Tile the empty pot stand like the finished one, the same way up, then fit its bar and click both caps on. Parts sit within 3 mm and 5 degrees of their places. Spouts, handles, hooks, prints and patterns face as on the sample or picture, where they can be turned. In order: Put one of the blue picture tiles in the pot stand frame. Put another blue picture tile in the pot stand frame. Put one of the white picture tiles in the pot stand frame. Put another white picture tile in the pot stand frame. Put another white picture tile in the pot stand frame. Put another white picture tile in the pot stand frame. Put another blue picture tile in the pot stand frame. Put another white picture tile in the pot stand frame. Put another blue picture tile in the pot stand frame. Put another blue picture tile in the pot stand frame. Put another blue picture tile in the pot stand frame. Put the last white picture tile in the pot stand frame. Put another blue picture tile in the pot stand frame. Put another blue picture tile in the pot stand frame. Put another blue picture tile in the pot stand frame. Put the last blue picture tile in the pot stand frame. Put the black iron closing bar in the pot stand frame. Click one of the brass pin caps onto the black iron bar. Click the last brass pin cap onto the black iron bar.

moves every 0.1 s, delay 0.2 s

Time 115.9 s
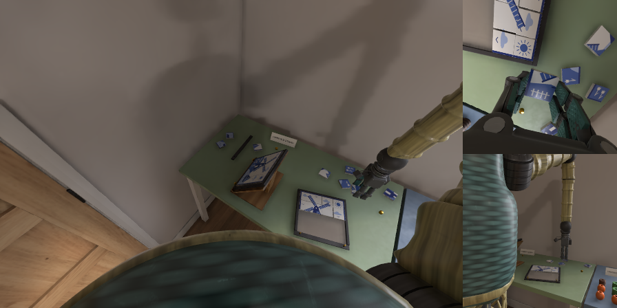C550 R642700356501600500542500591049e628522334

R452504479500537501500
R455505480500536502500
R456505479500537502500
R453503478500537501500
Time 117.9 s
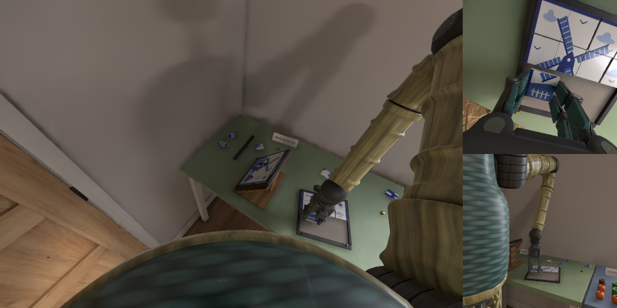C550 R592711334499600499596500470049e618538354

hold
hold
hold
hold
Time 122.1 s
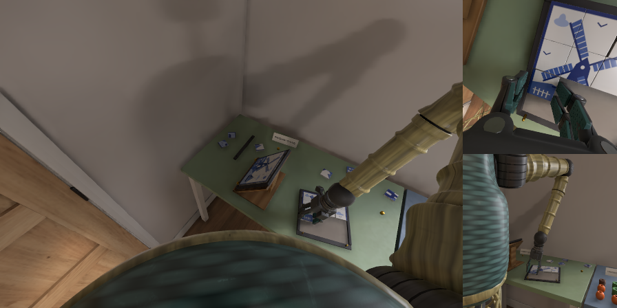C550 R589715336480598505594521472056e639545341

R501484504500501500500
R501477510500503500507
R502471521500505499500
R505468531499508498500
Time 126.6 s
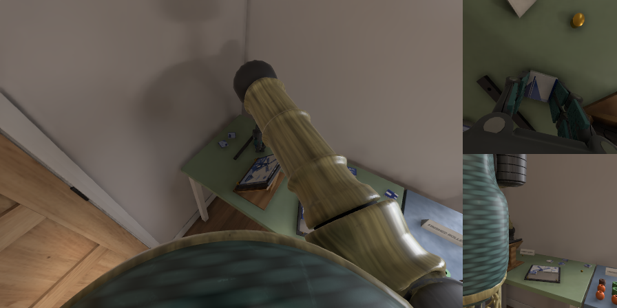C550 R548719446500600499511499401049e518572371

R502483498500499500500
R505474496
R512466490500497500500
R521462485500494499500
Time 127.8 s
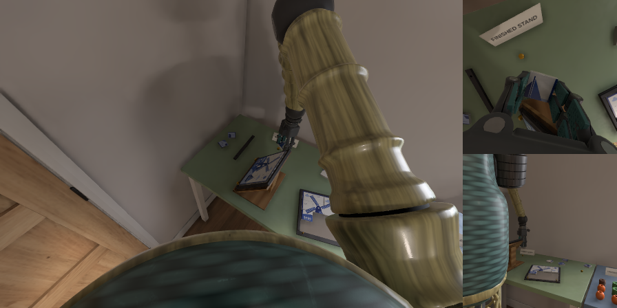C550 R580689420500600500543500410049e543530367

R543490455500486499500
R539494452500486499500
R534499449499486500500
R531503446499486500500
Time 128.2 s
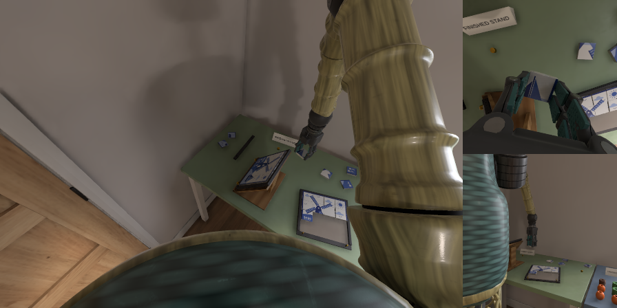C550 R596686403500600501559500419049e560521363

R526507444499487500500
R522509442499487499500
R519511442500486499500
R517513441500486500500
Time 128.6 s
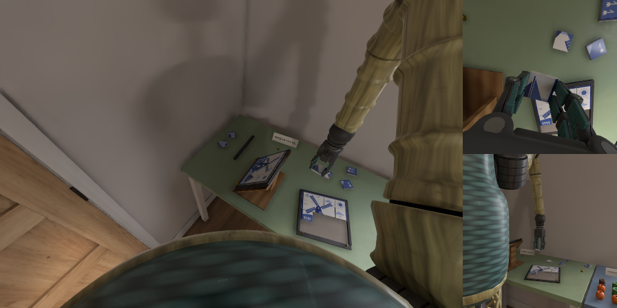C550 R608688379499600500575500433049e585514356

R517514441499487500500
R517515442499487500500
R516516443499487499500
R514519445499488499500
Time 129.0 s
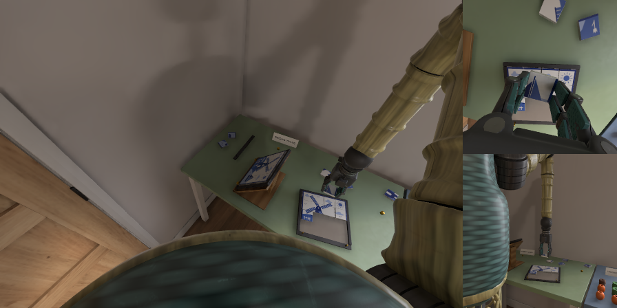C550 R615694354499600500587501450049e608515348

R512521452499490500500
R510523462499492500500
R507522474500494500500
R504519485500496500500
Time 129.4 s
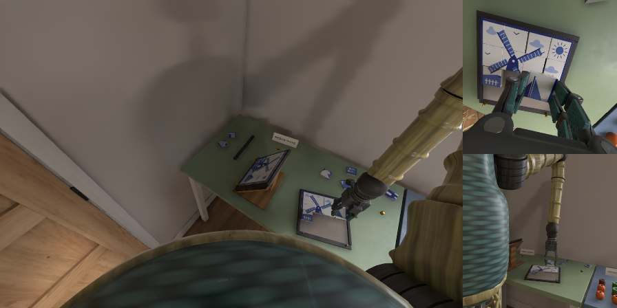C550 R621704330499600499594500467049e630526340

R501512493
R500506498
R499502500
hold
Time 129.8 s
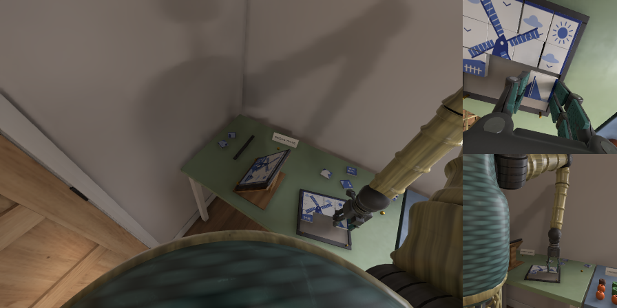C550 R622710326499600499596500471049e635533340

hold
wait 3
R496505499498500500500
R494510499495500501500
R496511500
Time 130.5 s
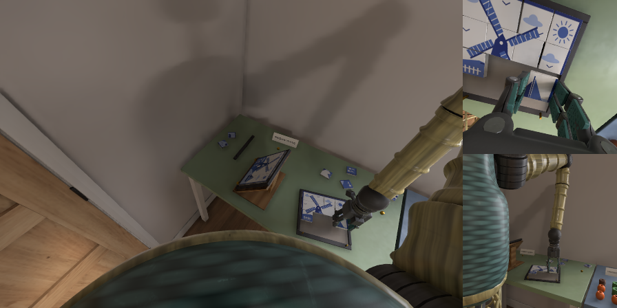C550 R622710326499600499596500470049e634534341

R498508502
R500506502
R501504502
R500502502
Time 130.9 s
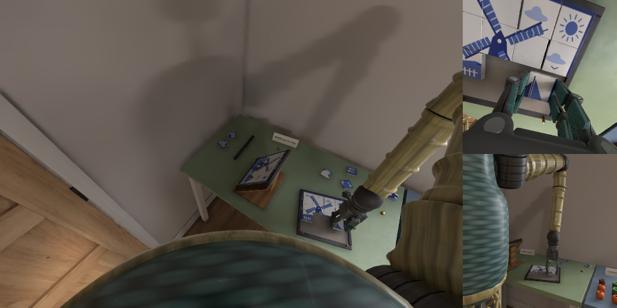C550 R620714326498600495596500470049e632538344

R500502501500500500510
R500501500500500500507
hold
hold
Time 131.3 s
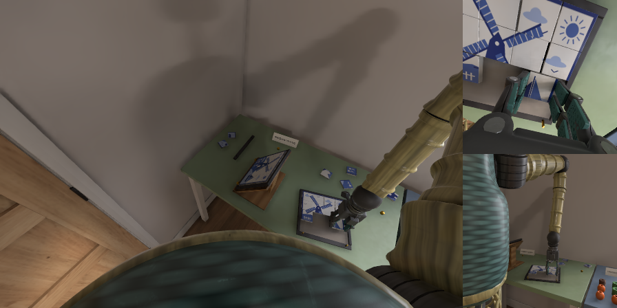C550 R621716327498600495596500470051e632539345

R499499500500500499500
R498499500498499493500e474501519
R497499500496499487500e446504537
R499498500496499486500
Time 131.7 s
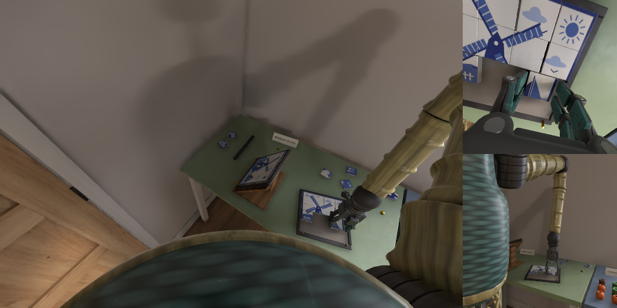C550 R621716327499600495596500470056e631539345

R504497499497499489500e456505525
R509497496498500494500
R510499496
R507501498
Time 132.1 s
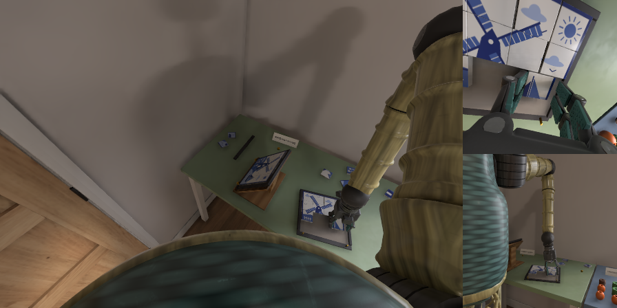C550 R622715327517598490594481473057e612541358

R503500500
hold
R500499499
hold
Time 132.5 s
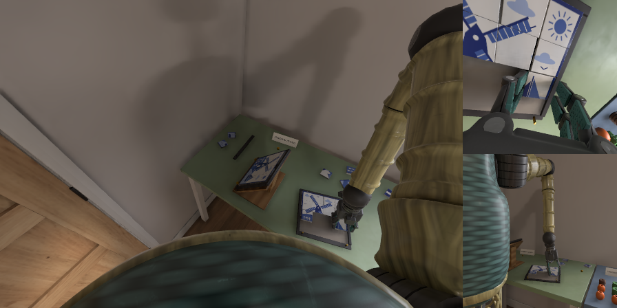C550 R624715326518598489594480472056e611541358

hold
R500500500
hold
R499499499
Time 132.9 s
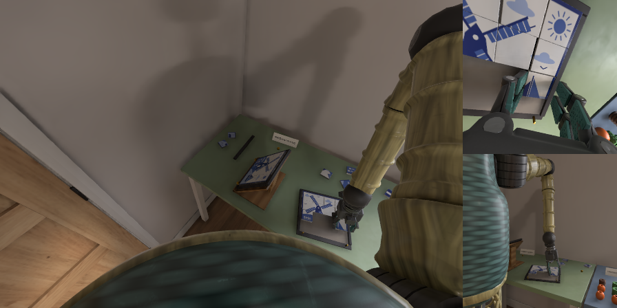C550 R625715326518598489594480472056e611541358

R497498500
R497497501
R498494501
R501489501500502500500
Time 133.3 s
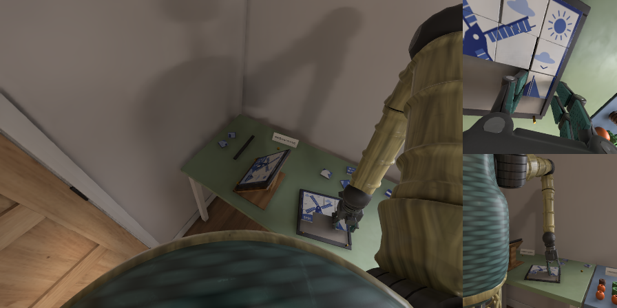C550 R625715326518598489594480472056e611541359

R506482503501505500500
R514476507501510501506
R523474512501518502500
R532477517502526502500
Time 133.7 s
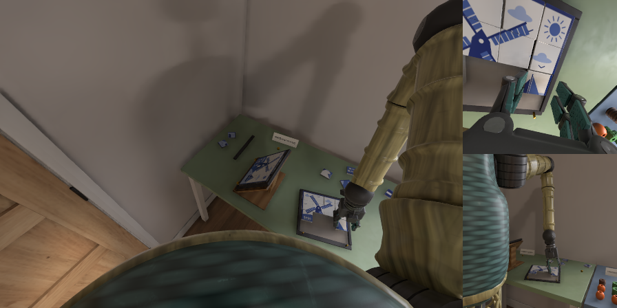C550 R625710327518598489593480469056e610536357

R540484521502532502500
R545491524503535502500
R547496525503537501500
R547498524504537501500
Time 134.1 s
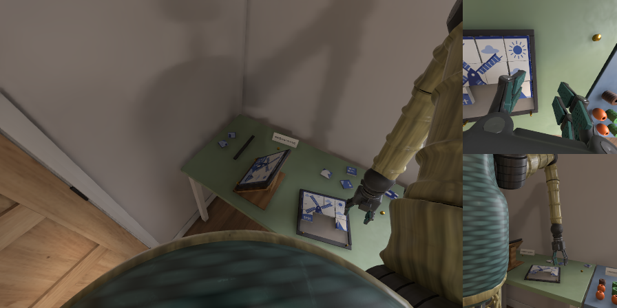C550 R639701333510599486576483438062e614525351

R547499524504537501500
R547499524504538500500e502519508
R547499524504538499500e500522510
R546499524504537499500e502523508
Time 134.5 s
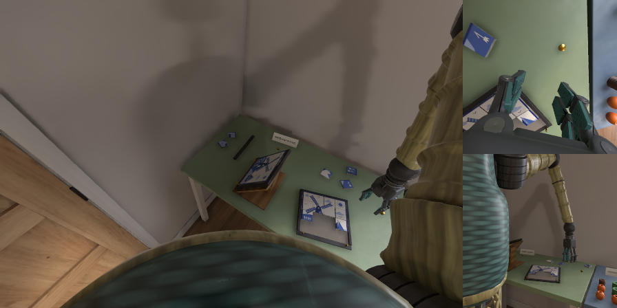C550 R659700344500599488531488406062e617529351

R546499523504537498500e503527508
R545501523504538498500e502528508
R544504523504537498500
R540510521503533497500
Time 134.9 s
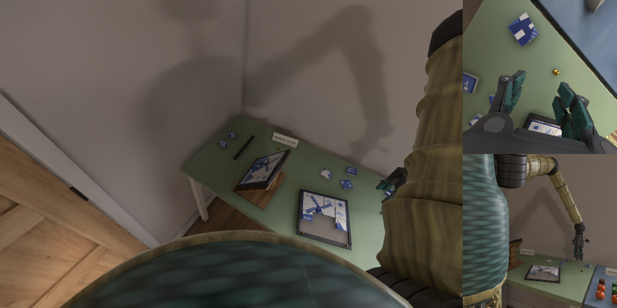C550 R683700355497600494468493406062e617544356

R534516517502528497500
R525519513502521498500
R516519508502514498500
R508516503501507498500
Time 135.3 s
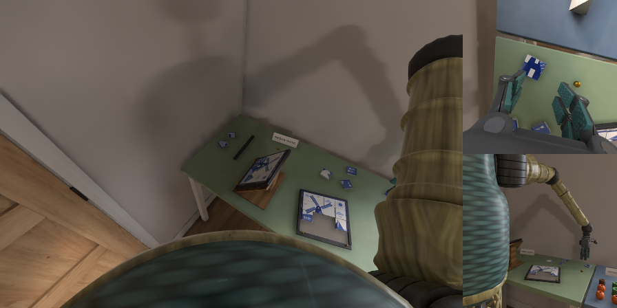C550 R699705363498600498428498430062e620559358

R502511500500503499500
R499505500
hold
hold
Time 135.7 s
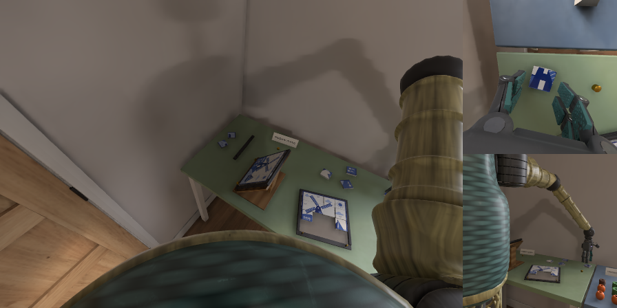C550 R703711365499600499421499438062e621565358

hold
hold
hold
hold
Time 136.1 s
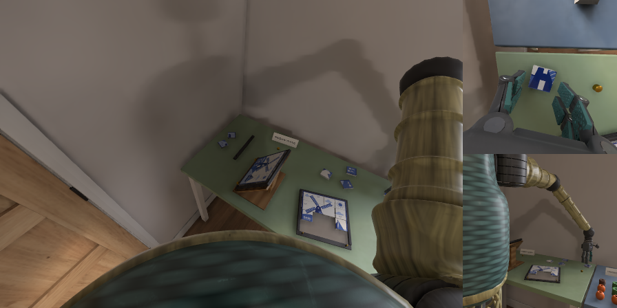C550 R703711365500600499421499438062e621565358

hold
hold
hold
hold
hold
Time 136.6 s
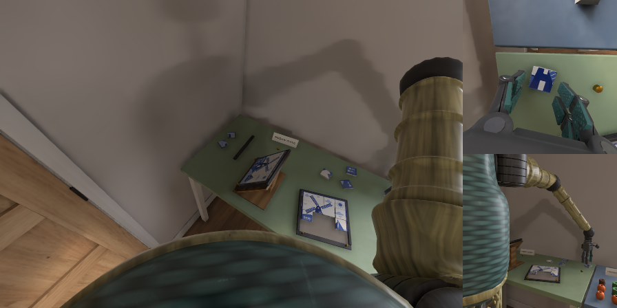C550 R703712365500600499421499438062e621565358

R499499500
hold
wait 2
R500506497500499500500
R501514496501498500500e504513499
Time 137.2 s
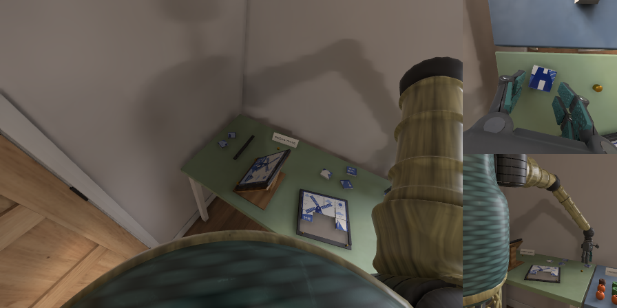C550 R703711365500600499421499438062e621565358

R501518497e504515499
R500516499500500500482e503513499
R499509498
hold
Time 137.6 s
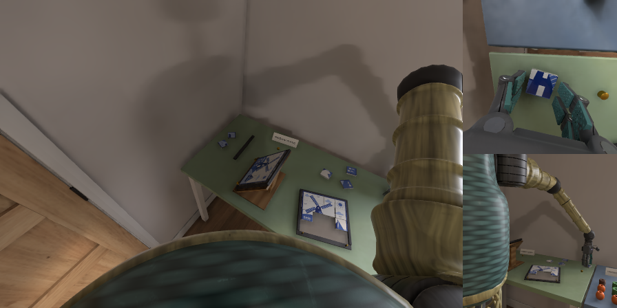C550 R703718364499600500423499437062e622570358

hold
R498495500
R498490500500499499493
R496481498500498499504
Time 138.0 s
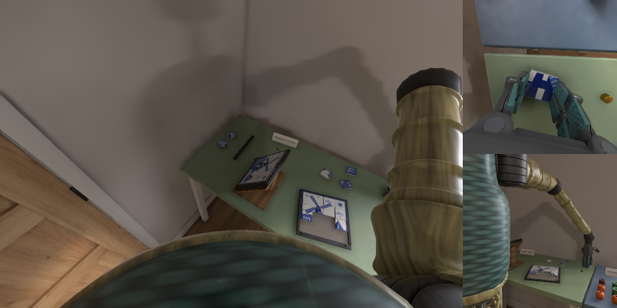C550 R703719364500600499422499437049e622570358

R492473496500495500500
R483467493500489500500
R472466490500483500500
R460472486499475500500
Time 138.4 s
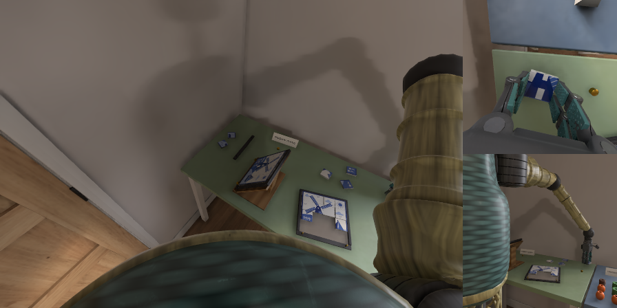C550 R700711363500600500426500432049e621563358

R451480482499468499500e494453490
R444489479499464499500e502456484
R440496478499462500500e511461478
R439500476499461501500e518466474
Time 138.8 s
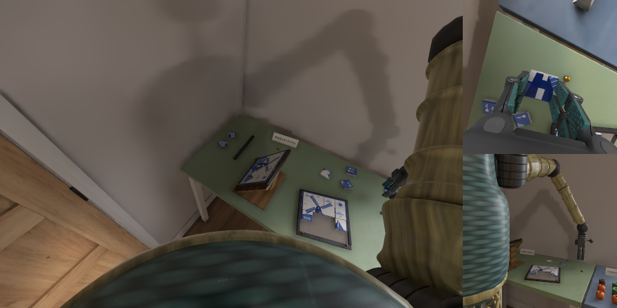C550 R679700356501600500465501406049e620537352

R439501477499461501500
R437500478499460500500
R437500478499460500500
R437500478499461500500
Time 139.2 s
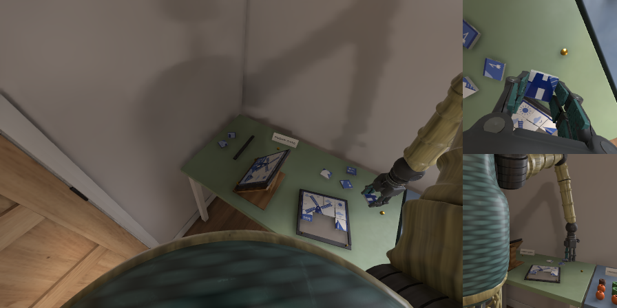C550 R656700348501600500516500401049e626526343

R438501477499462501500
R440503478499462501500
R442506479499463500500
R449511482499468500500
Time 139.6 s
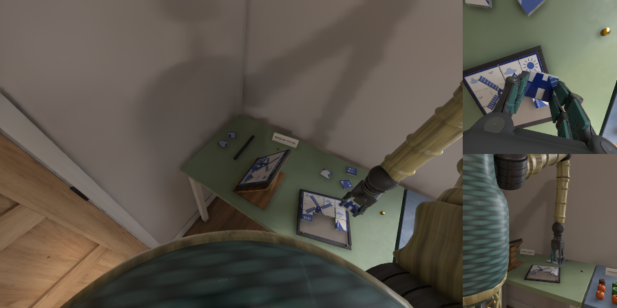C550 R626701338500600500574500432049e633523336

R457515485499474501500
R470517490500482501500
R483516494500489501500
R493512497500495501500
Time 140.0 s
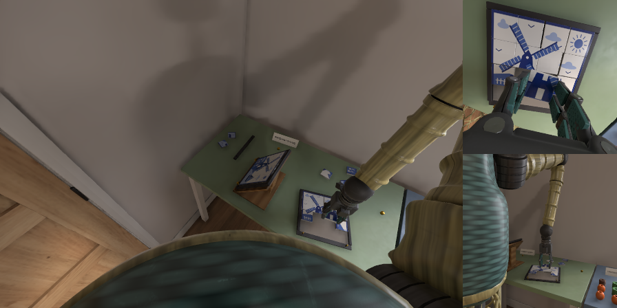C550 R609705332501600499594499465049e629528342

R497507499
R499503499
R499500500
hold
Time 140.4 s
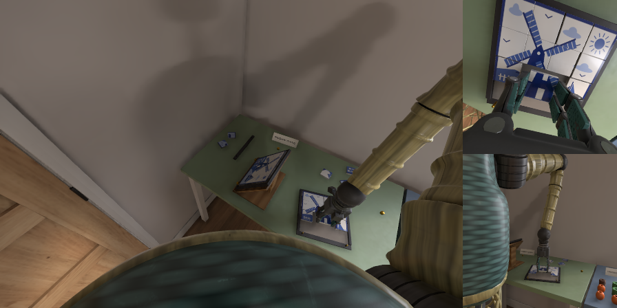C550 R605710331500600500596500471049e629535345

R500499500
hold
hold
R500500499
hold
